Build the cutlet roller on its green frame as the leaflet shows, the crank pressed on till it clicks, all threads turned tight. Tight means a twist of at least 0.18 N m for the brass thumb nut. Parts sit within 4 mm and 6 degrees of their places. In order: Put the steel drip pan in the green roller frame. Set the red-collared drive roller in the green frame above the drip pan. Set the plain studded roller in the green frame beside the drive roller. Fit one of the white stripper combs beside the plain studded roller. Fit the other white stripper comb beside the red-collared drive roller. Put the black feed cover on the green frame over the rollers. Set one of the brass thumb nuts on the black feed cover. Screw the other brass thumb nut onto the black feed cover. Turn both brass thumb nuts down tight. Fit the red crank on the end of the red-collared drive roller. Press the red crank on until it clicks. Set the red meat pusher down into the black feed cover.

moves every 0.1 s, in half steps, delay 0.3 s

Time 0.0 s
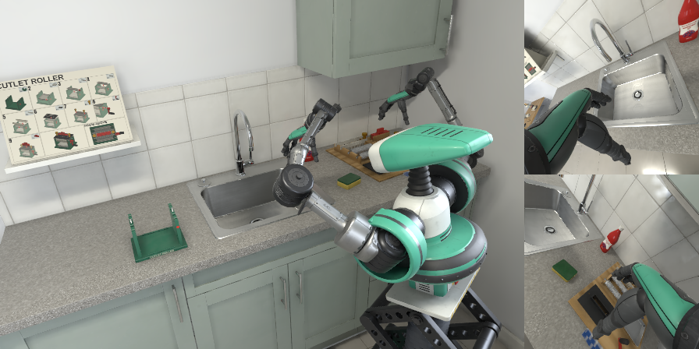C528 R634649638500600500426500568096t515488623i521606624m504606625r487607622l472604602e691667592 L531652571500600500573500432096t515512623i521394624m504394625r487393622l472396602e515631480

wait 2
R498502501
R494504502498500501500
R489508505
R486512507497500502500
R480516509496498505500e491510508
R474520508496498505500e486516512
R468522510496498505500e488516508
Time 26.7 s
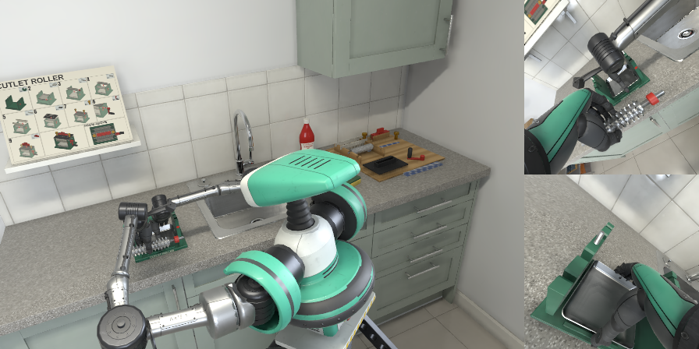C528 R390714545493600500461497592096t515479619i521613620m504610624r488612618l472603603e487664543 L401684493500600500537500407027t515475624i521432625m504432625r488432621l473435609e419662390

R502500499t500499500i500501500m500501500r500501500
Rt500498499i500501499m500501499r500501499
Rt500498498i500501499m500501499r500501499l500502499
Rt500498498i500501498m500502498r500502498l500502499
Rt499496497i500505496m500507495r500506496l500506496
R500492500t499494495i500508495m500509494r500508494l501509493
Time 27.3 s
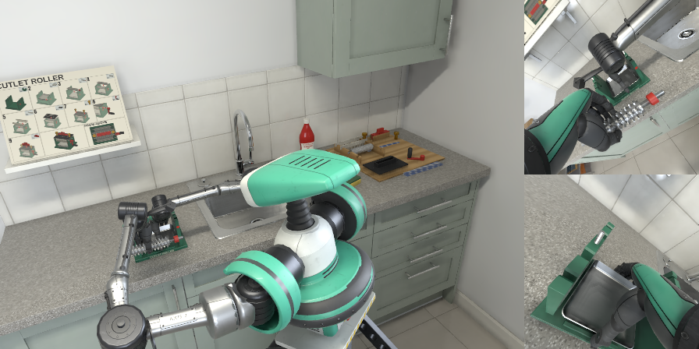C528 R390714545494600500461498592096t515477618i521615619m504612623r488614618l472603603e487664543 L401684493500600500537500407027t515475624i521432625m504432625r488432621l473435609e419662390

R500468500500498500500t499497497i500505497m500507495r500506496l499512490
R502438499500496500500t500500499e502466499
R511414502499490498500e516454513
R525402505499484498500e528452529 L503494501t500476493i500514496
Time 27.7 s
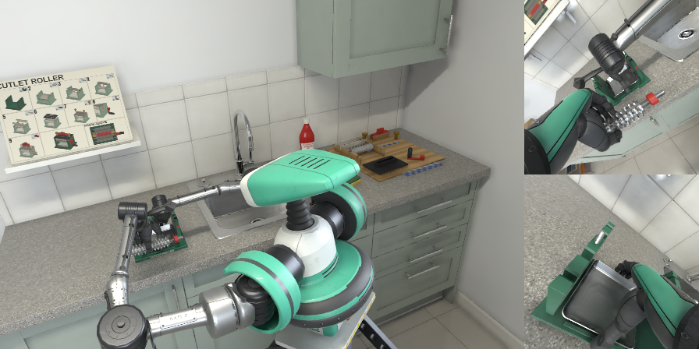C528 R390713545494600500461497592096t515471614i521621615m504620618r488620613l473610598e487663543 L401684493500600500537500407027t515475624i521433625m504432625r488432621l473435609e419662390

R548408510501482497500e544456550 L502480510
R566418515501482497500e560460563 L498466526
R577426517499482498500e567466565 L490474556
R580428517499482498500e571470560 L486494582
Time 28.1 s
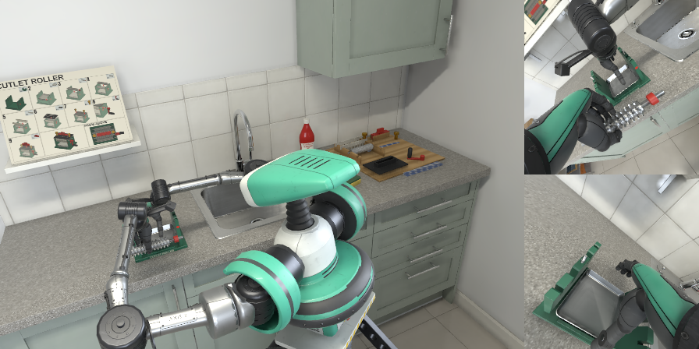C528 R394695545494600499453498588096t515473614i521621614m504622616r488622612l472616593e493653549 L401683493500600500537500407027t515475624i521433625m504432625r488432621l473435609e418661391

R580428517501480497500e571474553 L484506596
R582430516499480496500e570476544 L484508596500498500500
R581426515501482497500e571478539 L483504595
R578430514501482497500e566482532 L483506595
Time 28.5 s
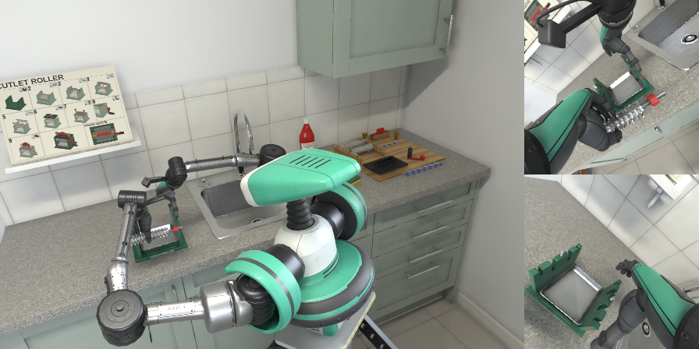C528 R409679549495600499442498581096t515473614i521621614m504622616r488622612l472616593e507647562 L399680506500600500537500407027t515475624i521433625m504433625r488433621l473435609e415658405

R565440513501484497500e555484523 L483502595
R548456510498488497500 L485504591
R528476505 L488506574500500500500
L489504554
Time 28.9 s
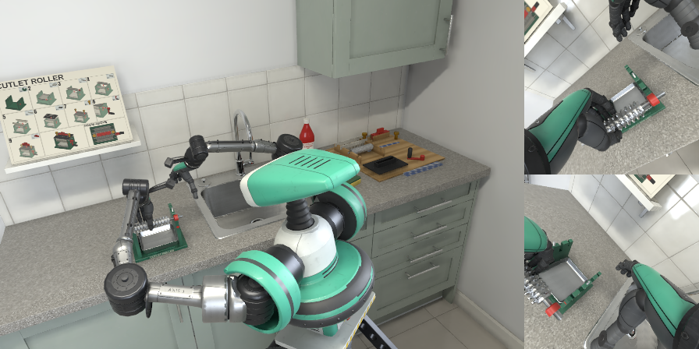C528 R427664552496600499430498572096t515473614i521621614m504622616r488622612l472616593e521642569 L395682528501600499538499407027t515475624i521433625m504433625r488433621l473435609e415657425

L492500527
hold
L502496499
hold
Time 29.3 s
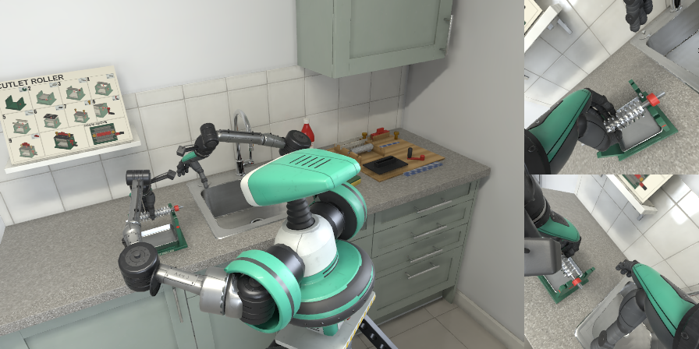C528 R431661553497600498429499570096t515473614i521621614m504622616r488622612l472616593e523642570 L393683540501600499538498407027t515475624i521433625m504433625r488432621l473435609e417656438

hold
hold
R500500500 L500496500
L501496502
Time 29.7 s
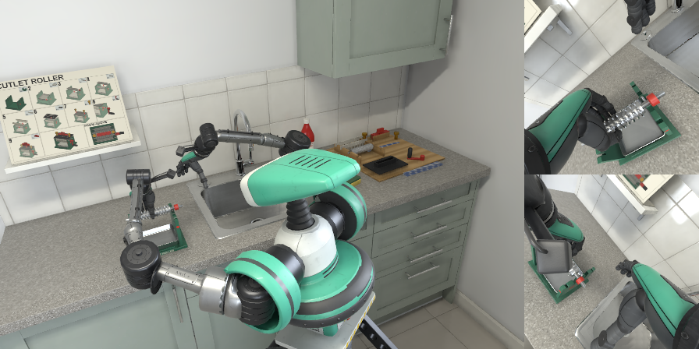C528 R430661553498600498429499570096t515473614i521621614m504622616r488622612l472616593e523642570 L393683540501600499538499407027t515475624i521433625m504433625r488433621l473435609e417657438

R503500501
hold
hold
hold
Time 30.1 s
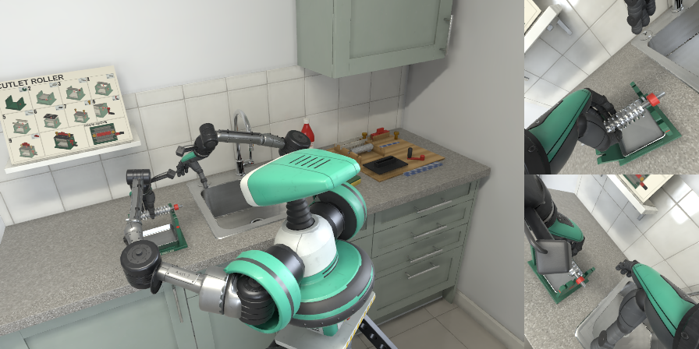C528 R430661553498600498429500570096t515473614i521621614m504622616r488622612l472616593e523642570 L393683541501600499538499407027t515475624i521433625m504433625r488433621l473435609e417657438

L503504498502500499500
L505512497503500498500
L503512498
L501508497
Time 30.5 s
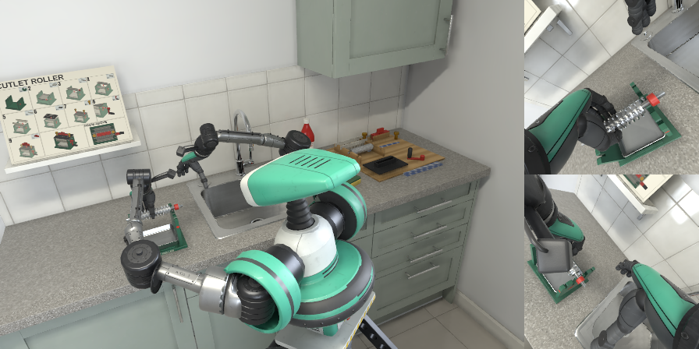C528 R431661553498600498429500570096t515473614i521621614m504622616r488622612l472616593e523642570 L393684541501600500538499407027t515475624i521433625m504433625r488433621l473435609e417657438

L502512499
L502522499
L502540499
L502552499
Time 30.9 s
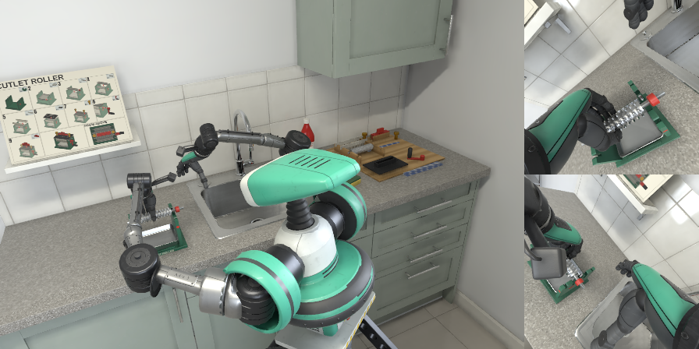C528 R431661553498600498429500570096t515473614i521621614m504622616r488622612l472616593e523642570 L393687541502600501538500407027t515475624i521433625m504433625r488433621l473435609e416659437

L502544499
L500522500
L502506499
Lt501475492m500507498r500503499
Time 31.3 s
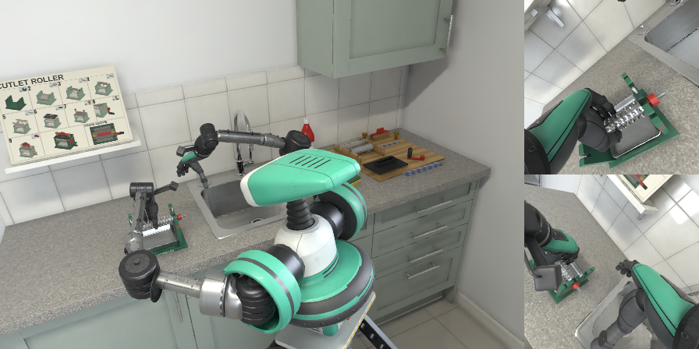C528 R430661553498600498429500570096t515473614i521621614m504622616r488622612l472616593e523642570 L393697541502600501538500407027t514475624i521433625m504433625r488433621l473435609e416663435

L502498499
hold
R504498499500498500500t500503502i500497502m500496502r500498502l500497502 L500500500t501481495i500510498m501505499r500502500
R524494503502492499500t500508505i500491506m500491506r500492506l500492506 Lt500493499i500503500m500502500r500501500
R547490509502486499500t500512507i500488508m500487508r500488508l500489508 L500498500t500501500i500499500m500499500r500499500e500492500
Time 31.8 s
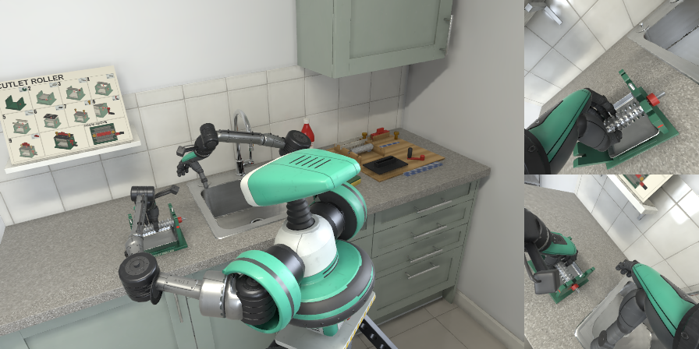C528 R431661553498600498429499570096t515473614i521621614m504622616r488622612l472616593e523642570 L393698540502600501538500407027t514475624i521433625m504433625r488432621l473435609e415664435

R570484513502480499500i500488508m500488507r500487507l500490507 Lt500501500r500499500l500498500
R578482514502476499500t501506504i500487506m500488504r500487504l500490506 Lt500502500i500498500m500498500r500498500l500497500
R566484510499478498500t501503502i500486503m500488501r500488502l500490505 Lt500502500i500498500m500497500r500497500l500496500
R548490506499484498500t500505502i500488501m500489500r500490501l500491504 Lt500504500i500496500m500496500r500496500l500496500
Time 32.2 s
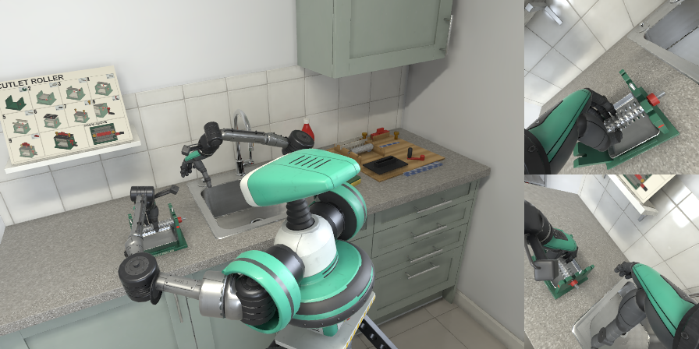C528 R437660554498600499424499565096t515482620i521612621m504611623r488613619l473604602e531644573 L393698540502600501538500407031t515477625i521432626m504432625r487432622l473435609e416663435

R524496503t500509502i500490499m500487500r500488500 L502500499l500496500
R508498502t500511502i500490500m500488501r500488500l500496501 L502496499t500501500r500498500l500493500
Rt500509501i500494500m500494500r500495500l500497501 L504476499
Rt500511500i500496500m500496500r500495500 L512454499500496500500r500499500
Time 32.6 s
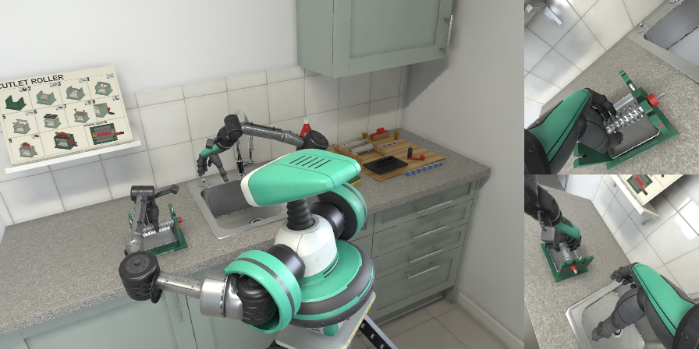C528 R450657557498600499416499554093t515488623i521595625m504597625r488598622l472592608e541646576 L393697541502600501538500407037t515480625i521429626m504428625r487428622l473431609e416663435

R500498500500498500500t500502500m500499500 L537444497500484500500t500499500
Rt500510501i500494500m500496500 L561448494498474501500
R502500499t500503500i500499500m500499500 L572450492498468501500
L570454493498470501500e509460506
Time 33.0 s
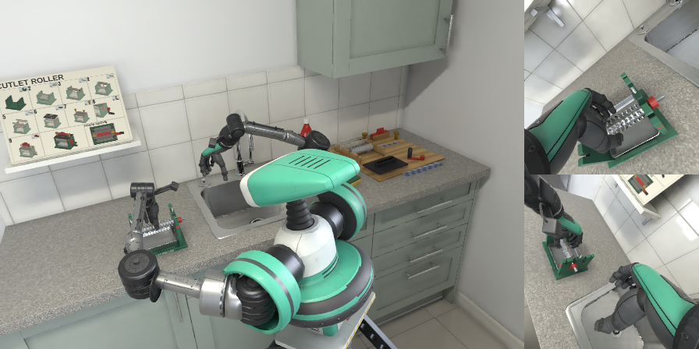C528 R450657557499600499416500554071t515501624i521587625m504588625r488588622l472589609e541646576 L395691540502600501540500408038t515481625i521427626m504427625r487426622l473425609e416660435

Rt500501499 L557464495498474501500e510464508
Rt500506500i500497500m500498500 L541474496498482501500e510470510
Rt500502500i500501500m500501500 L522486497498490501500e506486508
Rm500501500 Le502496503
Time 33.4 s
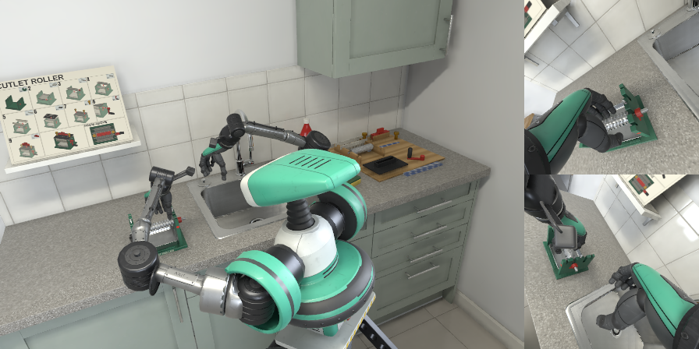C528 R450657557499600499415500553065t515505625i521585625m504586625r488587621l472589609e541646576 L409682539501600500558500419038t515480625i521427626m504427625r487426622l473425609e417652435

hold
hold
hold
hold
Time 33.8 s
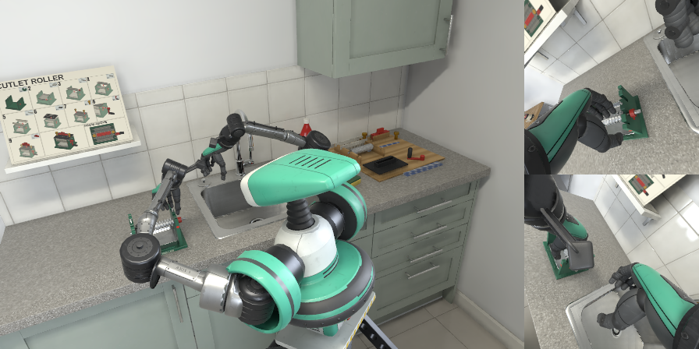C528 R450657557499600499415499553063t515508624i521586625m504586625r488587621l472589609e542646576 L413679538500600500564500423038t515480625i521427626m504427625r487426622l473425609e418650436

B499497498
B498492494
B497484488
L506498505500500500500 B495476482
B492468476
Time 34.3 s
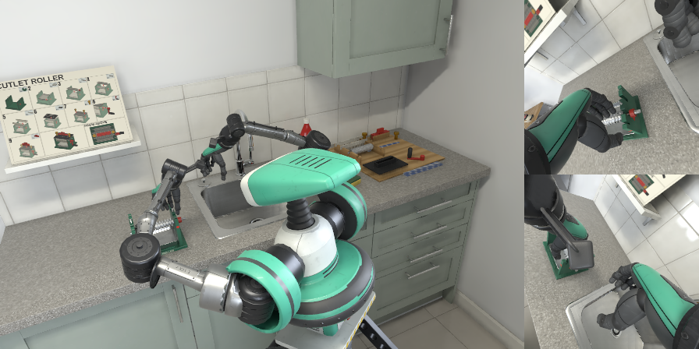C528 R450657557499600499415500553063t515508624i521586625m504586625r488587621l472589609e544646577 L414679539500600500563500423038t515480625i521427626m504427625r487426622l473425609e419650438

B490461471
B489456466
B488452463
B487449460
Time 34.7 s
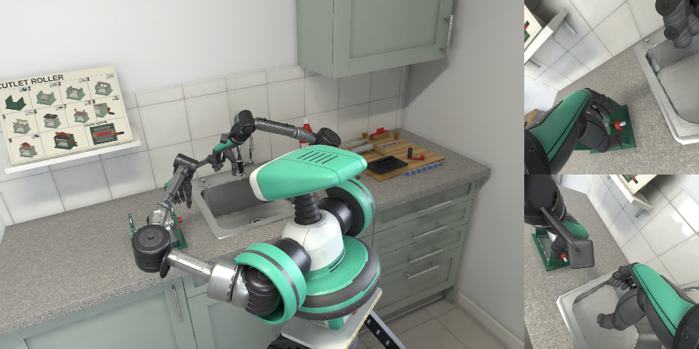C528 R465657569499600499419500558063t515508624i521586625m504586625r488587621l472589609e561646584 L427679553501600500559499419038t515480625i521427626m504427625r487426622l473425609e428650454

B486446459
B486446458
B486447459
B487450461
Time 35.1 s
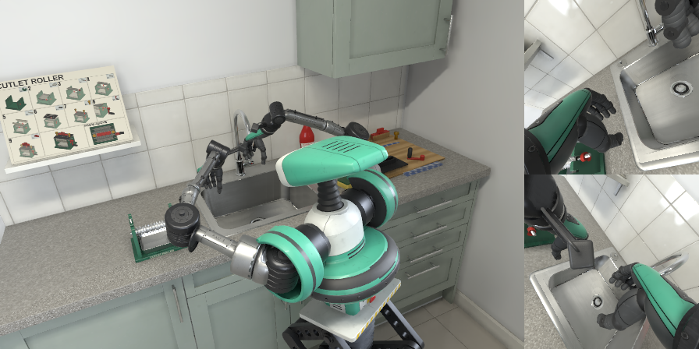C528 R495657589499600499426500567063t515508624i521586625m504586625r488587621l472589609e593646594 L456679577501600500550499413038t515480625i521427626m504427625r487426622l473425609e446650479

B488453465
B490458468
B492464472
B493472478
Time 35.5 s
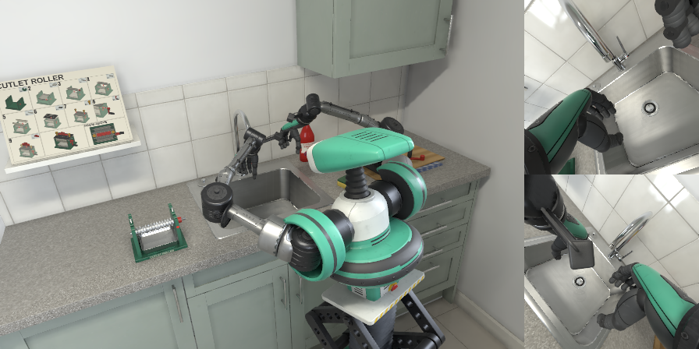C528 R529657607499600499434499575063t515508624i521586625m504586625r488587621l472589609e626646599 L489679600500600500539499408038t515480625i521427626m504427625r487426622l473425609e466650502

B495479484
B497487490
B499494495
B501493494
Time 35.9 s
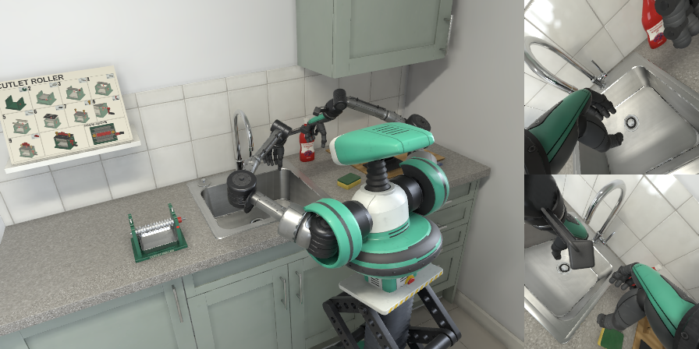C528 R552657616498600499440499580063t515508624i521586625m504586625r488587621l472589609e646646601 L511679612500600499532499405038t515480625i521427626m504427625r487426622l473425609e480650515

B503483487
B505470477
B506458469
B507449462
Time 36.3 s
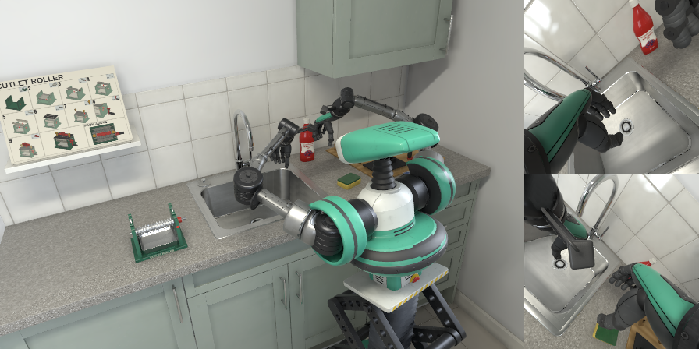C528 R557657617499600500441499581063t515508624i521586625m504586625r488587621l472589609e652646602 L516679615501600500530500405038t515480625i521427626m504427625r487426622l473425609e484650520

B507442457
R502498499500500500500 B508438453
B508436451
B508436451
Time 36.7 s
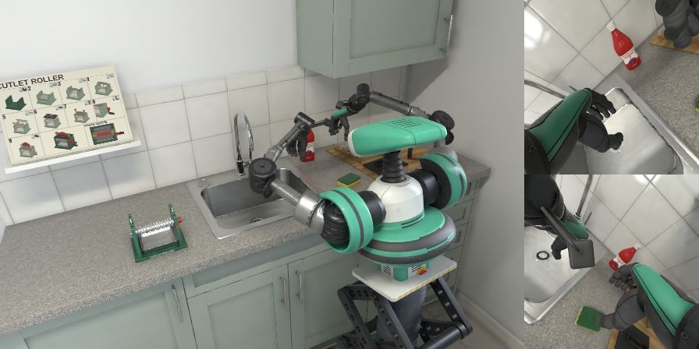C528 R584657633499600500450500586063t515508624i521586625m504586625r488587621l472589609e679646608 L543679634501600500521500402038t515480625i521427626m504427625r487426622l473425609e503650545

B508438452
B507443455
B506449461
B506458468
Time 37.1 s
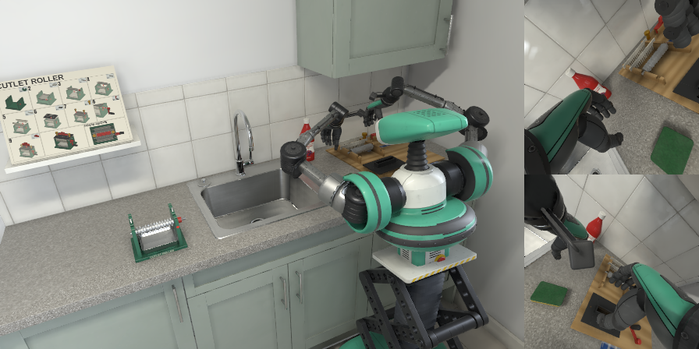C528 R625657650499600500462500593063t515508624i521586625m504586625r488587621l472589609e715646612 L585679656500600499507499400038t515480625i521427626m504427625r487426622l473425609e533650574

B505468475
B503479483
B502490492
hold
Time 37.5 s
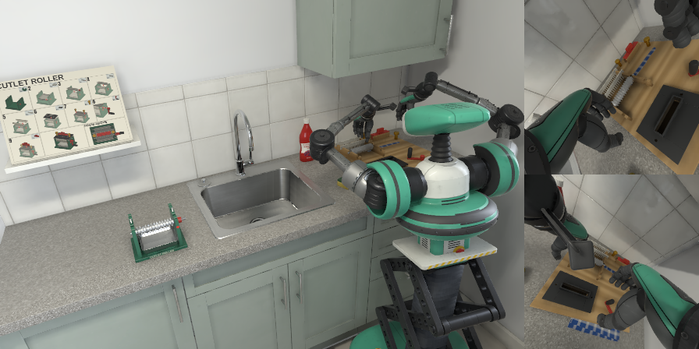C528 R659657658498600500473500596063t515508624i521586625m504586625r488587621l472589609e741646611 L620679669500600499496499400038t515480625i521427626m504427625r487426622l473425609e556650591

hold
hold
hold
hold
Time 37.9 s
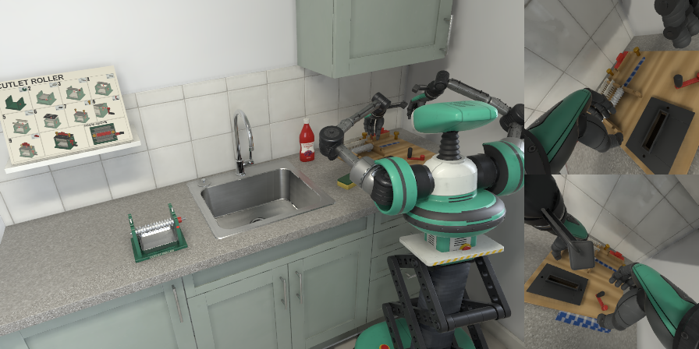C528 R665657659499600500475500597063t515508624i521586625m504586625r488587621l472589609e745646610 L626679671500600500494500400038t515480625i521427626m504427625r487426622l473425609e559650593

hold
hold
hold
L492508523502492496500t500494500i500505500m500505500r500505500l500504500
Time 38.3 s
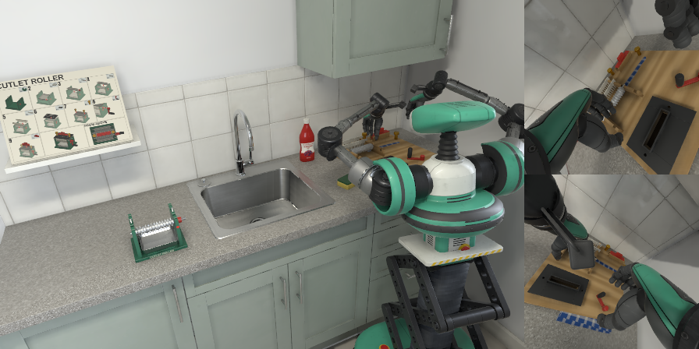C528 R665657659499600500475500597063t515508624i521586625m504586625r488587621l472589609e745646610 L626679671500600500493500400038t515480625i521427626m504427625r487426622l473425609e559650593

L485518549506486491500t501493499i500504500m500502500l500505500
L478528571509480489500t500497500i500502500r500502500l500501500
L475532583511476488500t500496499i500502499m500501499r500502500l500502500
L474534586511472485500t501488497i500507498m500504499
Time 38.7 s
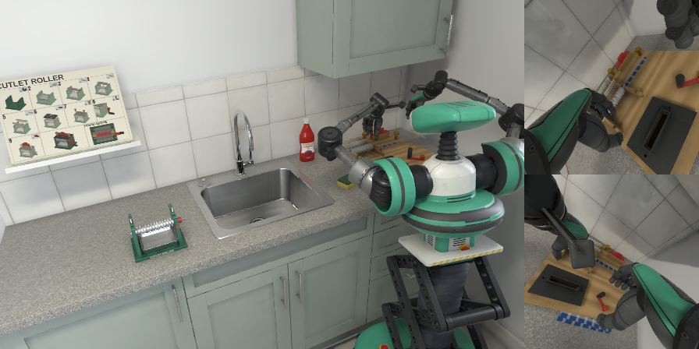C528 R664657659499600500475500597063t515508624i521586625m504586625r488587621l472589609e744646610 L624680674502600501497501400033t515477625i521430626m504429625r487429622l473426609e560652594

L473534587513472484500t500498500i500502500m500501500e526520516
L473532587514474485500t501492498i500505499m500502500
L474532586513474486500t499507502i500497501m500500501
L475534588511472485500
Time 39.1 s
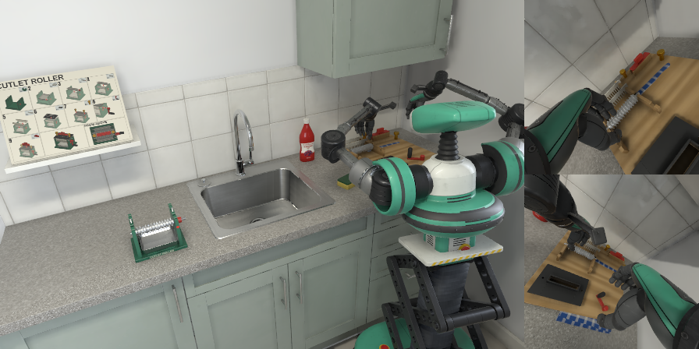C528 R664657659499600500475500597063t515508624i521586625m504586625r488587621l472589609e744646610 L620687691511599509515507401020t516468623i521435624m504432624r487431622l473429609e565657598

L476532585513474486500
L480526570512478489500
L485518549509484492500
L493508525
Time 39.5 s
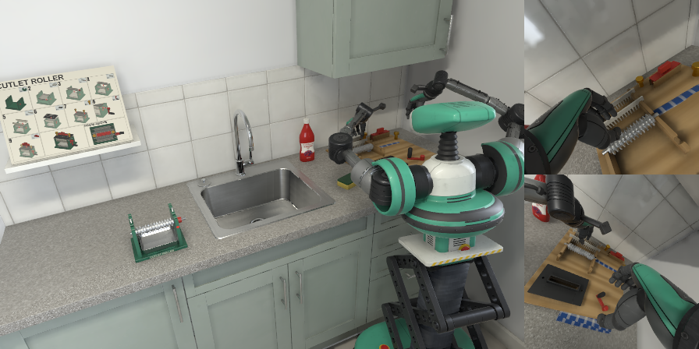C528 R664657659499600500475500597063t515508624i521586625m504586625r488587621l472589609e744646610 L614694710519596519534511407025t515473624i521433625m504432625r487432622l473429609e576662603

hold
L500498500503498501500
L500498500
hold
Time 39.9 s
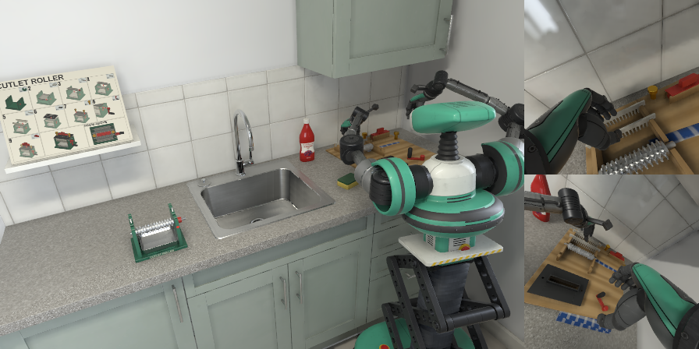C528 R665657659499600500475500597063t515508624i521586625m504586625r488587621l472589609e744646610 L612698719522594525543513411027t515474625i521433625m504432625r487432622l473429609e583664604

L500502500t500496500i500502500m500503500r500503500l500503500
L501520502499500498500t500494500i500505500m500505500r500505500l500505500
L501540504t500494500m500505500r500505500l500505500
L502546503t500495500i500505500m500506500r500505500l500505500
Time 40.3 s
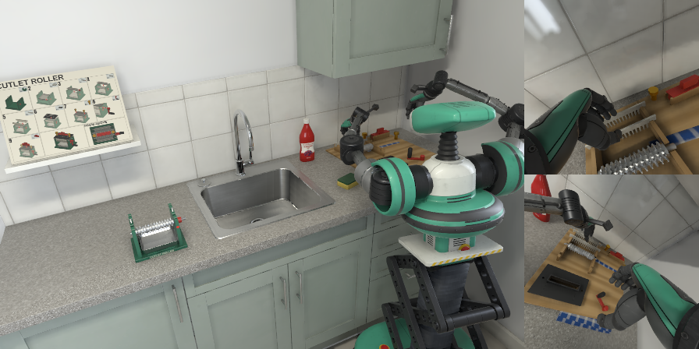C528 R664657659499600500475500597063t515508624i521586625m504586625r488587621l472589609e744646610 L612698719521594526544514411027t515474625i521433625m504432625r487432622l473430609e583664604

L501540502500498500500t500495500i500505500m500506500r500505500l500506500
L500528500t500495500i500505500m500506500r500505500l500506500
L502518499t500495500i500505500m500506500r500505500l500506500
Lt500494500i500505500m500506500r500505500l500506500
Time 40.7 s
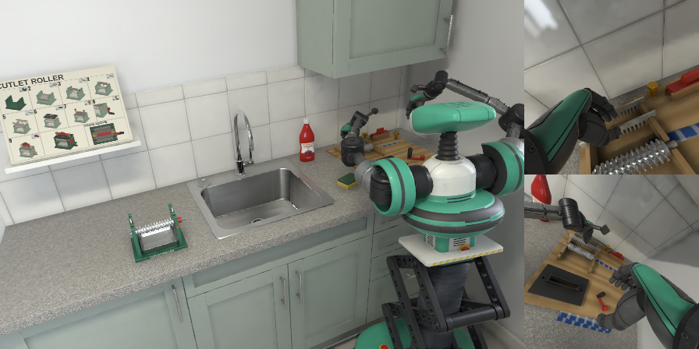C528 R664657659499600500475500597063t515508624i521586625m504586625r488587621l472589609e744646610 L612705720522594525544513411014t515467625i521438625m504439626r487438622l473436609e584668605

L500502500t500494500i500505500m500506500r500505500l500506500
L499500498t500497500i500505500m500502500r500505500
Lt501493498i500503499m500502499r500506500l500505500
Lt502482493i499506497m501505497
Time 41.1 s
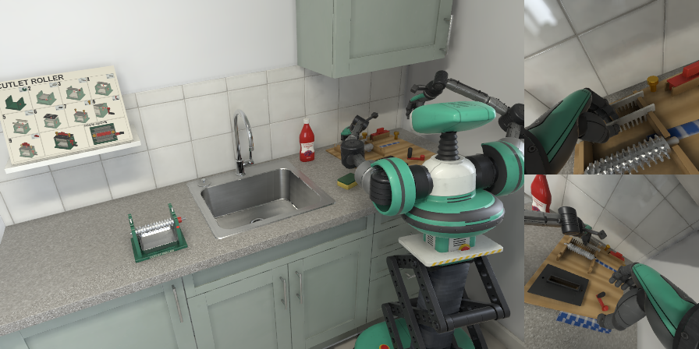C528 R665657659499600500475500597063t515508624i521586625m504586625r488587621l472589609e744646610 L612709720522594525545513412002t515462625i521444626m504446626r487444622l472444610e584669605

Lt503473488i499511495m501507496r501504498l501502499
L500500500t503472487i499512495m501507496r501506497l501503499
hold
Lr501505498l501503499
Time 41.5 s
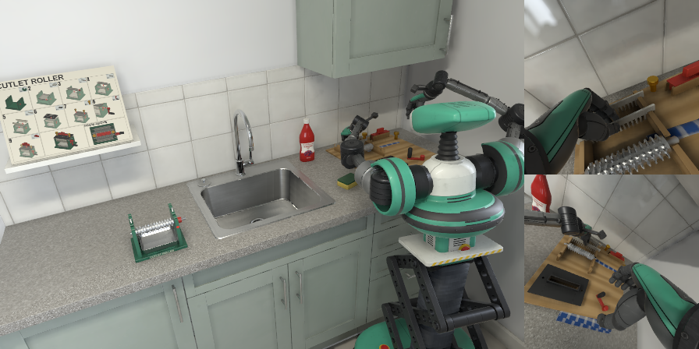C528 R665657659499600500475500597063t515508624i521586625m504586625r488587621l472589609e744646610 L612709720522594525545513411000t515461625i521446625m504447626r487448623l472447610e583669605

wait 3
R500498500t500504500i500495500m500495500r500495500l500496500 L500466500498502501500e507476500
Rt500506500i500496500m500498500l500495500 L501434497498506504500
Rt500502500i500498500r500498500l500499500 L502414474496512508500
Rt500503500i500498500m500499500r500499500l500499500 L504424446492516510500
